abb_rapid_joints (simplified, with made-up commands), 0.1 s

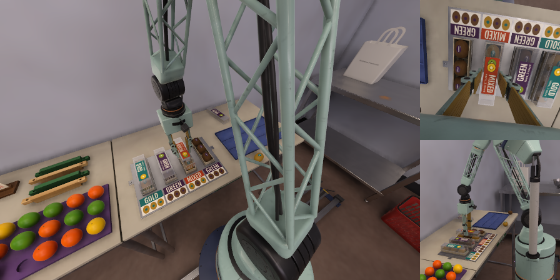R joints -7 19 136 0 24 8, 518 62 942, 0 0 -100, 0 100 0, 48. Torso joints 63. Base. Head -30 46. Camera 50 170 1493, 60 -35 -72, -50 -87 0
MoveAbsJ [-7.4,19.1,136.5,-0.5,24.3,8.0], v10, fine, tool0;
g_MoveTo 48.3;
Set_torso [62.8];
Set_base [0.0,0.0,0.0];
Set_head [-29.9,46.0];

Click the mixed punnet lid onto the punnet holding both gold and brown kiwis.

MoveAbsJ [-7.4,20.6,137.0,-0.5,22.2,8.6], v100, fine, tool0;
g_MoveTo 44.5;
